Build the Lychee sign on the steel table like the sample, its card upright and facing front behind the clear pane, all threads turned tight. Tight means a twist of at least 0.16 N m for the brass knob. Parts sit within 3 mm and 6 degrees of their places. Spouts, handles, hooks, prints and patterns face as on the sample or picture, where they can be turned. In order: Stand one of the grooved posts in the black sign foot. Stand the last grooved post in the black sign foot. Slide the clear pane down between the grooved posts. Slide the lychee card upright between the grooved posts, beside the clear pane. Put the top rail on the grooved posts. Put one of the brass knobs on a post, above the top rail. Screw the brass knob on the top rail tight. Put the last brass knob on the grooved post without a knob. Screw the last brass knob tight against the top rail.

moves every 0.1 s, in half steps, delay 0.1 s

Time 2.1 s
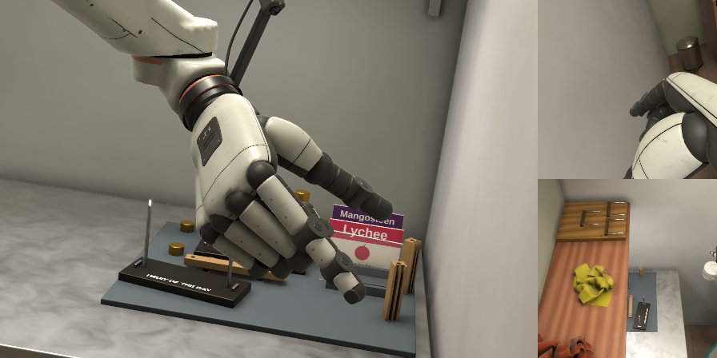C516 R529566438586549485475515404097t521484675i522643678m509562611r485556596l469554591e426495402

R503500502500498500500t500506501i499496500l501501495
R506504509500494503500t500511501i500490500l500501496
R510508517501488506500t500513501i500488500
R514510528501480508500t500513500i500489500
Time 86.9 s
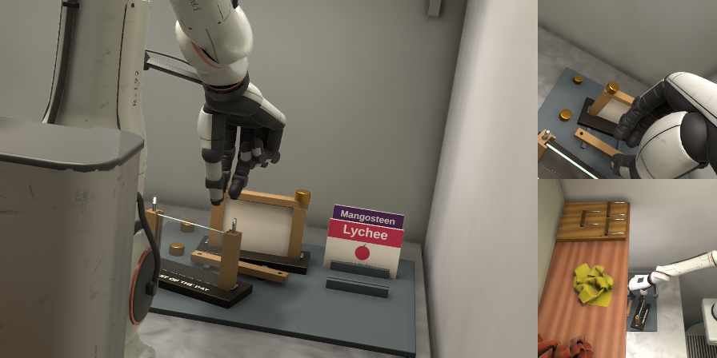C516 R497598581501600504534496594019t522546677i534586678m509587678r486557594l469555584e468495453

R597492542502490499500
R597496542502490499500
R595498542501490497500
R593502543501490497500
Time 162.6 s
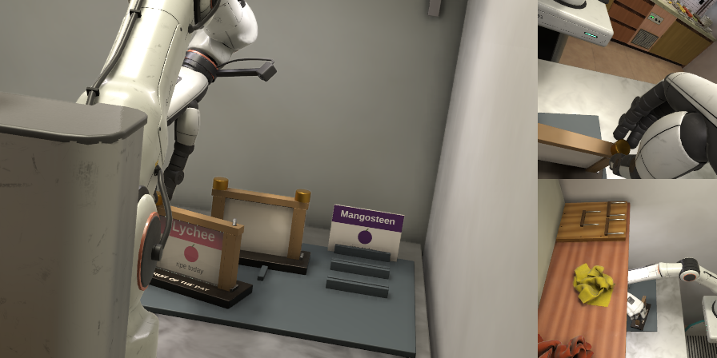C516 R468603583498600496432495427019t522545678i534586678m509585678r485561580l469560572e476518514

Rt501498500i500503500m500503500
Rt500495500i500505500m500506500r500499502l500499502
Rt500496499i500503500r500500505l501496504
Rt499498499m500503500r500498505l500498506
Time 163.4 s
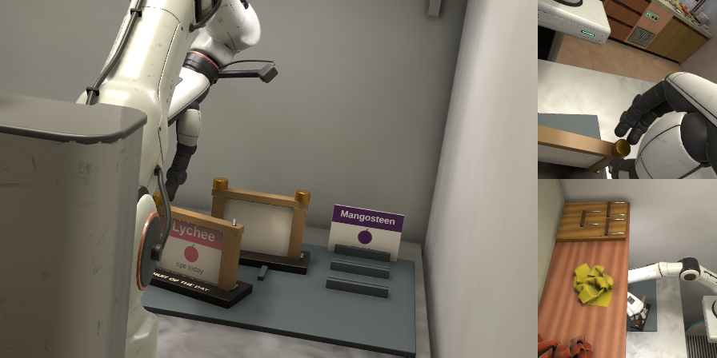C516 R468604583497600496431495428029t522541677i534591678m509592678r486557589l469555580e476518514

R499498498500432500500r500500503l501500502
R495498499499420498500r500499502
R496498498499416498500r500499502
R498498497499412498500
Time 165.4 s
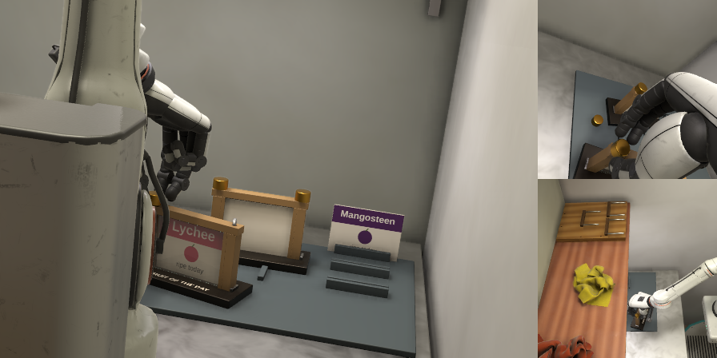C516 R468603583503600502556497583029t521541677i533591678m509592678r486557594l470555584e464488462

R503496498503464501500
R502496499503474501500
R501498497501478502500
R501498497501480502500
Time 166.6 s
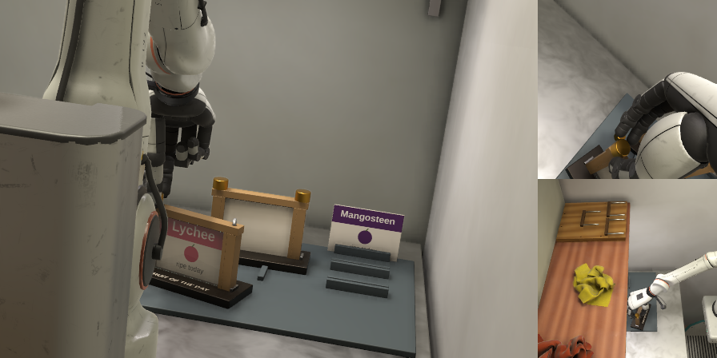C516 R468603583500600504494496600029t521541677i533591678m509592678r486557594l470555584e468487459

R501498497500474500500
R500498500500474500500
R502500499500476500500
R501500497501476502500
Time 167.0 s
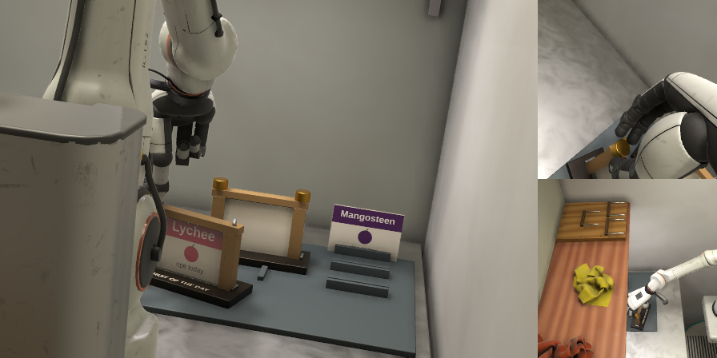C516 R468603583499600504475496597029t521541677i533591678m509592678r486557594l470555584e469488461

R502498499501472502500
R502498499498458501500
R502498499498444501500
R503500501500436500500
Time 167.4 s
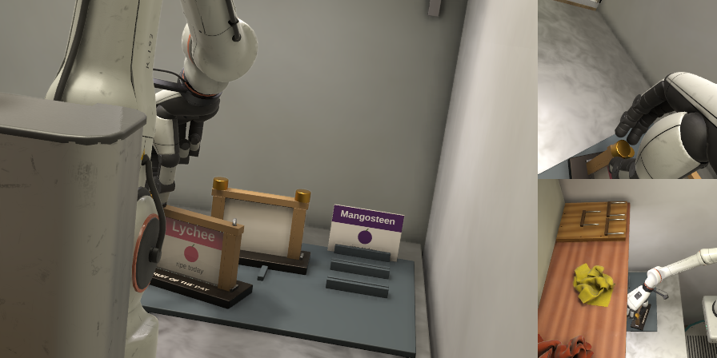C516 R468603583498600504452496588029t521541677i533591678m509592678r486557594l470555584e471489466

R504500500498424501500
R502502499498414501500
R503504501498408501500
R502504499496404500500t500501500i500499500m500499500
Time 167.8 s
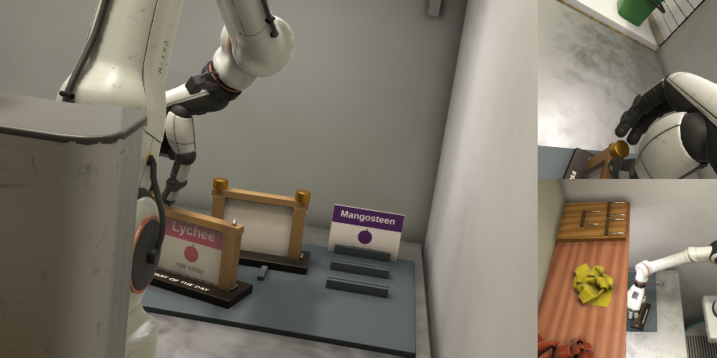C516 R468603583497600503412496548029t521541677i533591678m509592678r486557594l470555584e477494481

R502502499496424500500t500505500i500495500m500495500
R502502499496460500500
R502500496497484499500t500505500i500495500m500495500
Rt500499500i500495500m500494500
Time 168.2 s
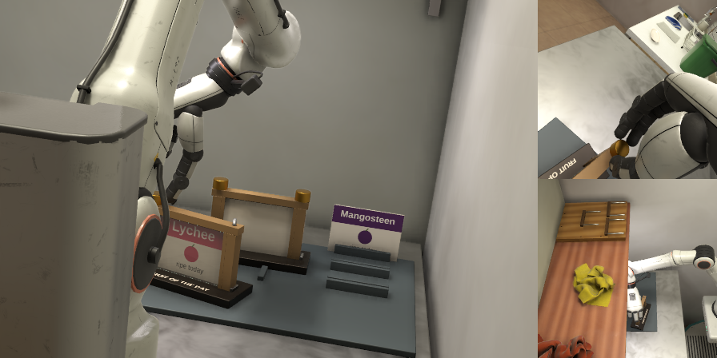C516 R468603583495600500400495496022t522544677i533587678m509588678r486557594l470555584e480503496

R500500496498526501500i500499500
R500500496498566501500t500506499i500498499m500498499r500500499
R501498495500590500500t501514496i499497498m499498497r500500496l500501497
R501500495502596499500t502520495i499493498m499495497l501500496
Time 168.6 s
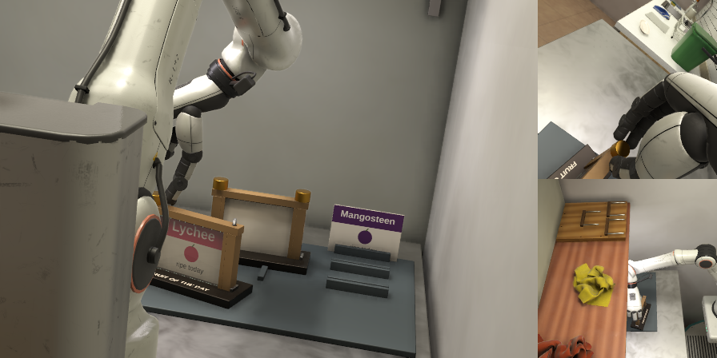C516 R468603583495600500401495516020t521543677i533585678m509584679r486557594l470555584e479500492

R500500496502592499500i499493498m499494497r500500496l501501496
R499498494502588499500r500500496l501501496
R497498495503580498500t502516495m500493497r500500496
R498498497503562498500r500501496l501501497
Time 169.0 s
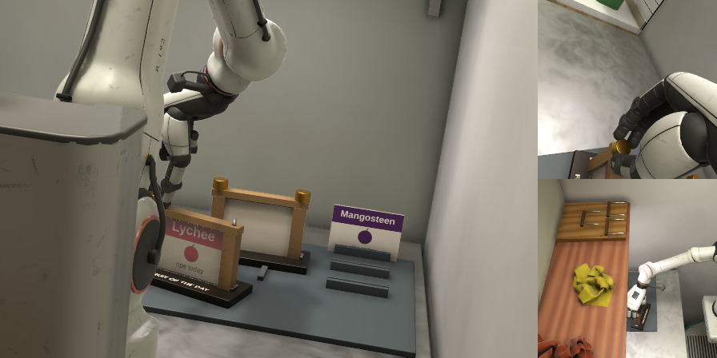C516 R469604583496600501435497576017t521547676i534585678m508585677r486557589l470556580e474491473

R498498497503544498500r500501496l500501497
R498498497503536498500
R500500496502534499500t503515495r500501496l500501497
R501500497502536499500
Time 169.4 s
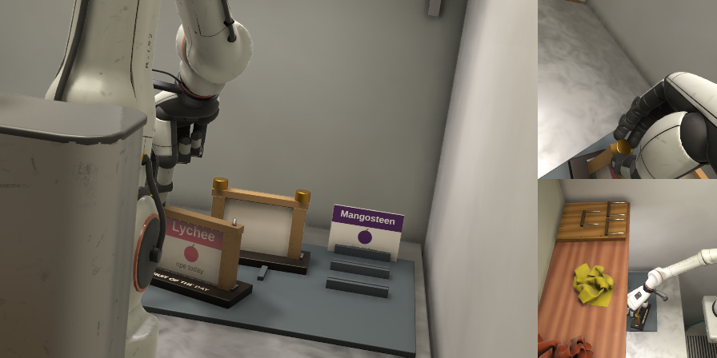C516 R468604583498600503468496595017t520547676i534585678m509585677r486557584l470558576e470488463

R499498498501532497500t503515496i498492497r499501497l500501497
R498498497501526497500
R499498498500524500500r499502498l500501499
R499498498500522500500
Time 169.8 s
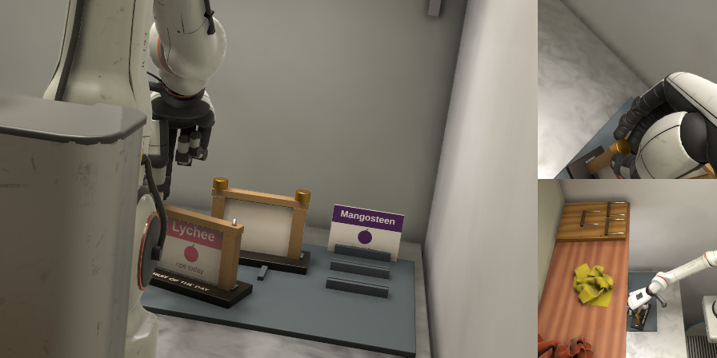C516 R468604582499600504491496600017t521547676i533585678m509585677r486558581l469559573e468487460

R499498498501520497500
R499498498501520497500
R499498498500522500500
R499498498500522500500
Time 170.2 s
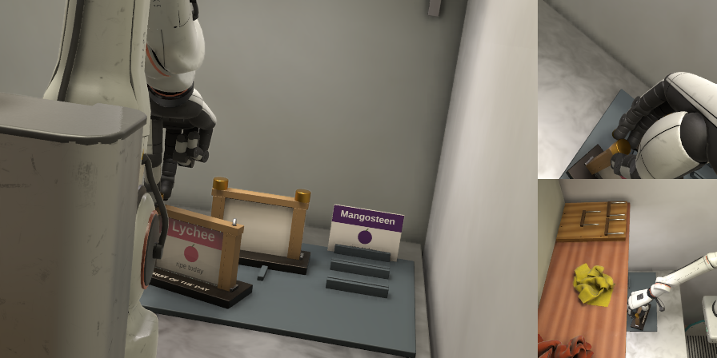C516 R468604582500600504508496600017t521547676i533585678m509585677r485560580l469560572e467487458

R499498498500522500500
R499498498502516499500
hold
hold
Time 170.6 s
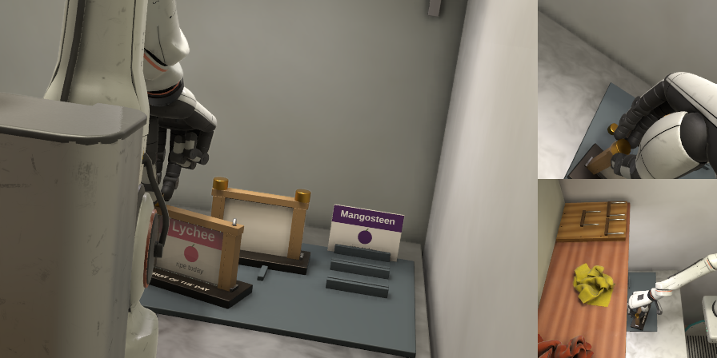C516 R468604582500600504523496597017t521547676i533585678m509585677r485560580l469560572e466487458

hold
R499498498498516501500
R501498497498534501500
R501498497499540498500
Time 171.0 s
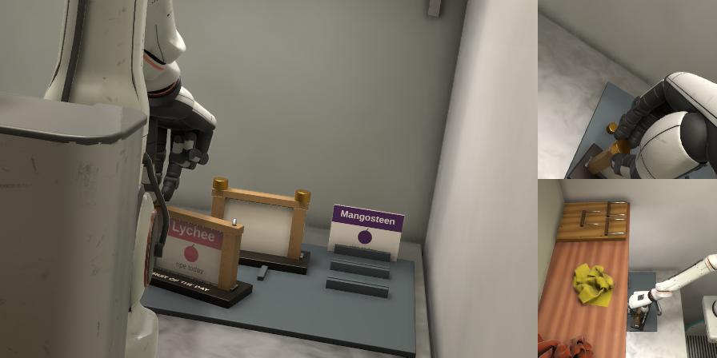C516 R468604582501600504528496596017t521548676i533586678m509585677r485560580l469560572e466487458

R501498497501538497500
R501498497502538499500
R502498499500550500500
R500498500499570498500
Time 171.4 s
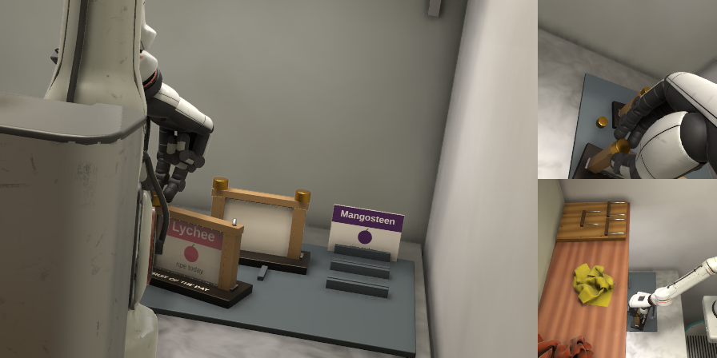C516 R468604582502600504555496583017t522548676i533586678m509585677r485560580l469560572e465488461

R500498500499584498500
R500500500499590498500
R500500500497590499500
R502498499497560499500
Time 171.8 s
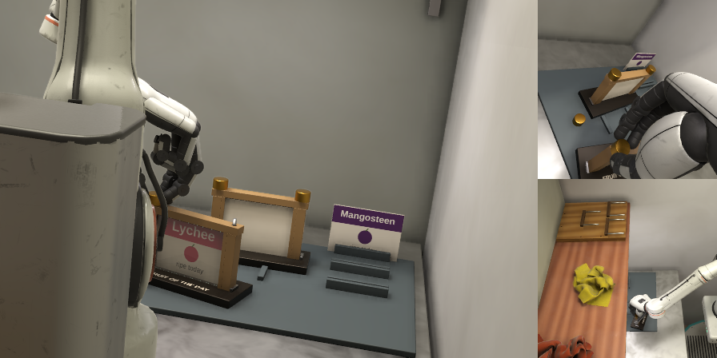C516 R468604583504600502593496537017t522547676i533586678m509585677r485560580l469560572e459492476

hold
hold
Rt501515495m500494498r500502499
R502498496500502500500
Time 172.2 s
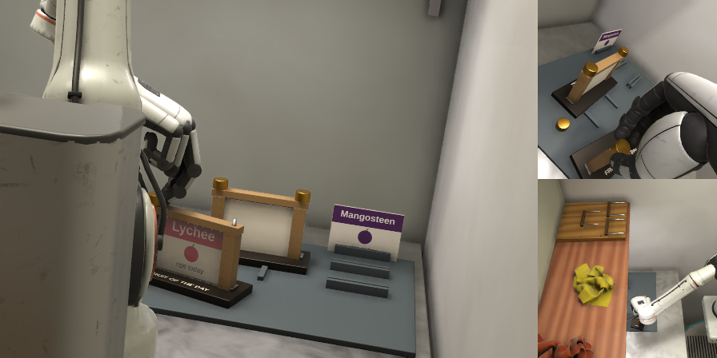C516 R468604583505600500599495511017t522547677i533586678m509584677r485560580l469560572e457495484

R503498498500536500500
R503498501500576500500
R503500501498598501500
R504498500498604501500
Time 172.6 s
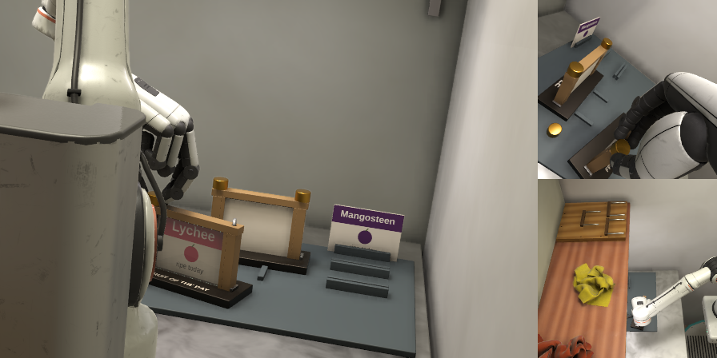C516 R468604583505600500598495483017t522547676i533586678m509584678r486561579l469560572e455500492

R504498500498606501500
R504500500499606503500
R504500500499576503500
R503498498
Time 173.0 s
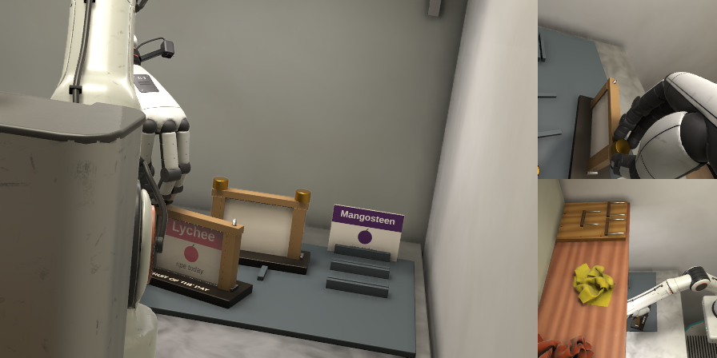C516 R468604583503600496556495417017t522547676i533585678m509584678r486561579l469560572e457515511

hold
R502498496500500500500
hold
R502498496500502500500
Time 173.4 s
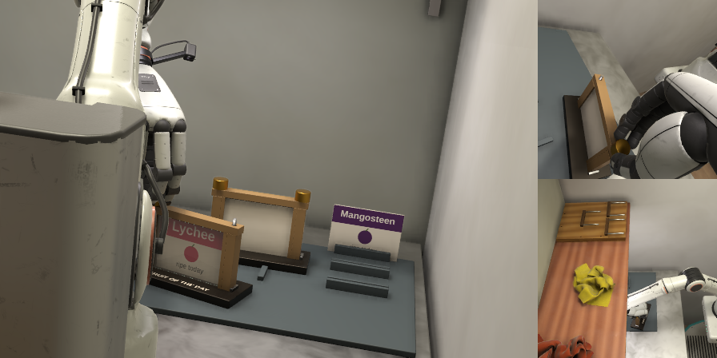C516 R468604583502600496544495411017t522547676i533585678m509584678r486561579l469560572e459517513

R503498498501532502500
R505498497501574502500
R505498497501594502500
R505498497499592503500
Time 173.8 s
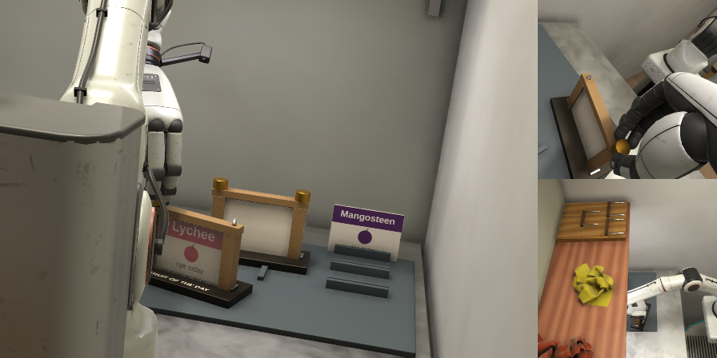C516 R468604583501600496519496402017t521547676i533585678m509584678r486561579l469560572e462521516

R505496497499588503500
R505498497501582502500
R504498495501580502500
R502496496502562503500
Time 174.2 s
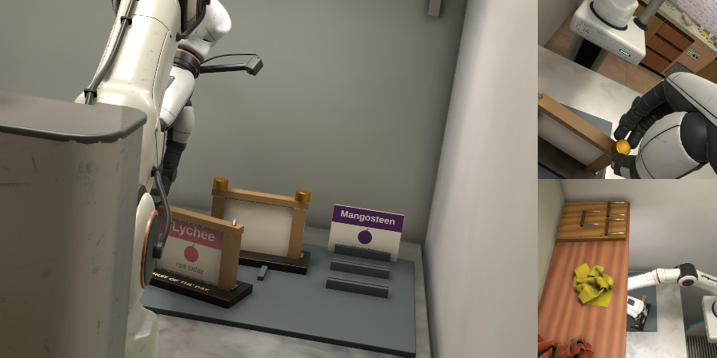C516 R468604584499600495454495411017t521547676i533585678m509584678r486561579l469560572e472522517

R502496496502532503500
hold
hold
Rt501512497i499494498m500496498
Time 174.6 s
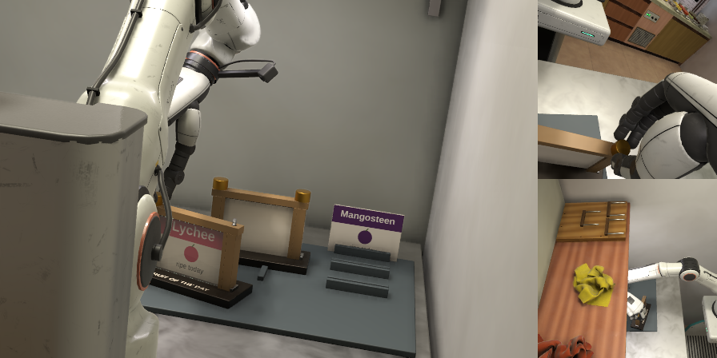C516 R468604583497600496431495428017t521547676i533585678m509584678r486561579l469560572e476518514

Rt500504499i500498499m500499499
Rt500499500i500501500m500501500
R501498497t500499500i500501500m500501500
Rt500498500i500502500m500502500
Rt500498500i500502500m500502500
Rt500497500i500503500m500503500
hold
Rt501499500i500502500m500503500r500499502l500500503
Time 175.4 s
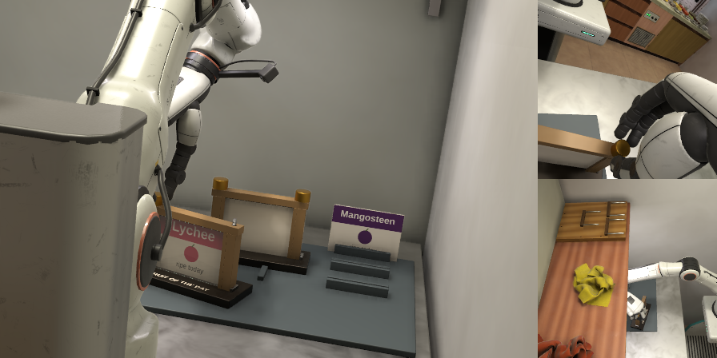C516 R468603583497600496431495428025t520542676i534589678m509588678r486561579l469560572e476518514

Rr500497509l501497507
R501498497500494500500i500501500m500502500r500498506l500498505
R501498497500466500500r500498509l501497507
R499496498500436500500r500499507l500500504
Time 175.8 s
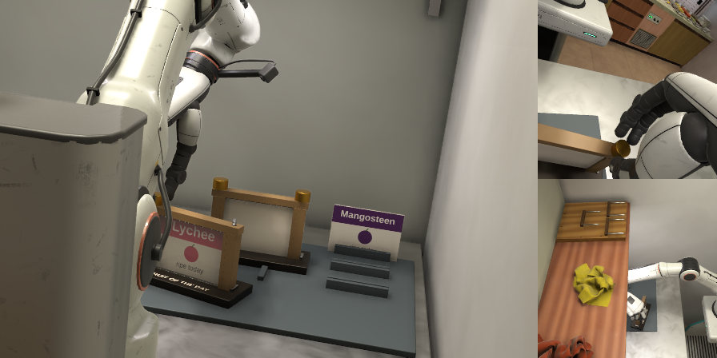C516 R469603583497600496435495424028t521542676i534591678m509591678r486559586l469557578e476518514

R496498500500422500500l501500502
R496498498499418498500l501500502
R498498497498414497500r500500502l501499503
R496498498501406497500
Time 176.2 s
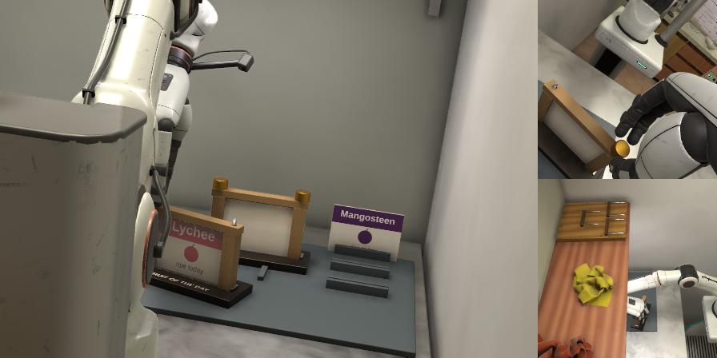C516 R468603583498600496488496401028t521542676i534591678m509591678r486558593l469556582e469522518

R498498497501398497500
R499498494498394497500
R497498495498392497500
R498496497501392497500
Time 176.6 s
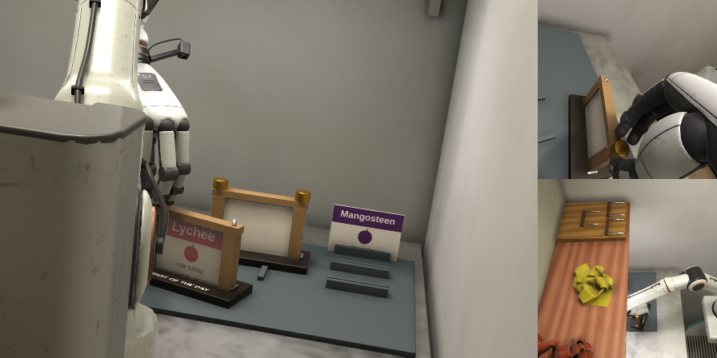C516 R468603583502600496561496421028t521542676i534591678m509591678r486558594l470556584e458515511

R500496496501392497500
R500496496501396497500
R500496496502398499500
R500496496502400499500
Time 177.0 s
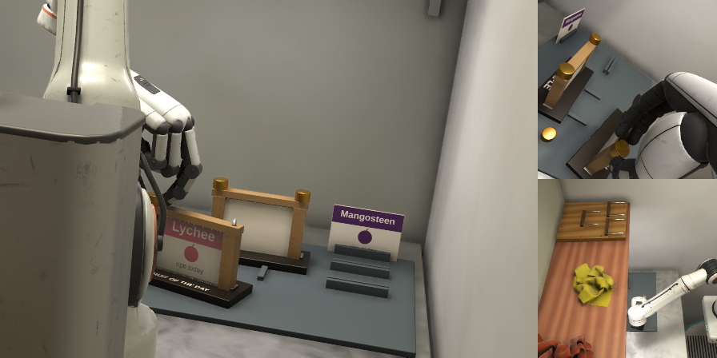C516 R468603583504600498599496490028t521542676i534591678m509591678r486558594l470556584e455501493

R501498495502404499500
R501498495503408501500
R500496493503410501500
R501496495503414501500
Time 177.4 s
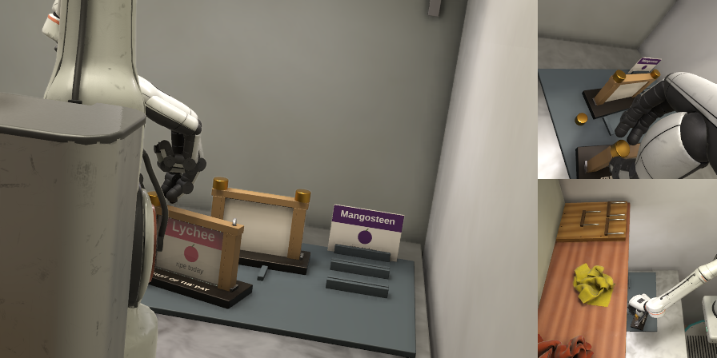C516 R468603583504600501581496558028t521542676i534591678m509591678r486558594l470556584e461491473

R501496495503432501500
R502498496501452502500
R501498497501462502500
R502498499502466503500
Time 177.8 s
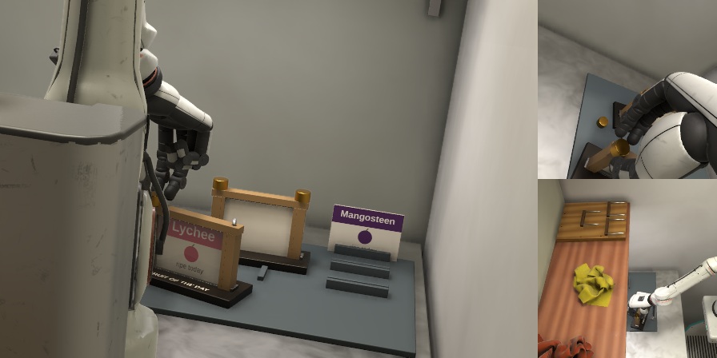C516 R468603582503600502546497589028t521542676i534591678m509591678r486558594l470556584e465488461

R502498496502466503500
R503498498501466502500
R503496498501470502500
R502496499501476502500
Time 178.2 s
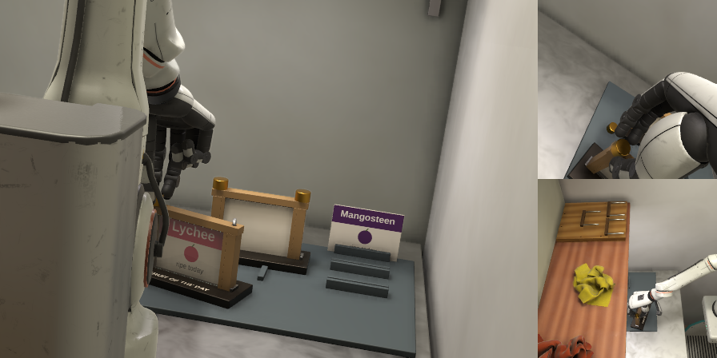C516 R468603582501600503521497598028t521542676i534591678m509591678r486558594l470556584e466487458

R502498499503478501500
R502500499500478500500
R503500498500480500500
R502498499501480502500
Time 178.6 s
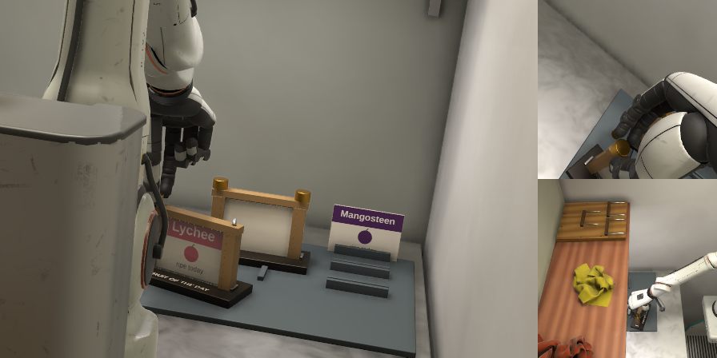C516 R468603582501600503504497600028t521542676i534591678m509591678r486558594l470556584e467487458

R501498497501478502500
R502498499500478500500
R501500497500478500500
R502500499500474500500
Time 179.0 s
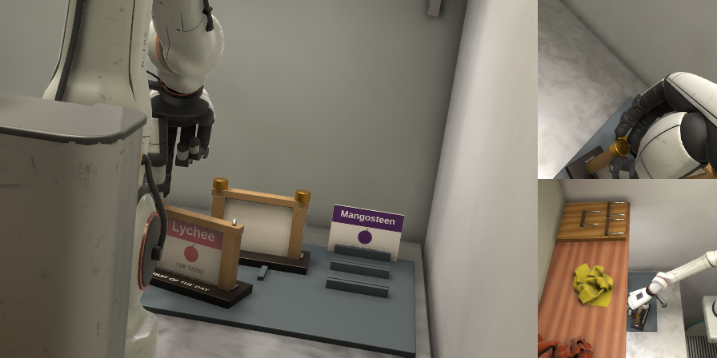C516 R468603582500600504488496599028t521542676i534591678m509591678r486558594l470556584e468487459

R502498499501468502500
R502498499501462502500
R502500499500460500500
R502500499500458500500
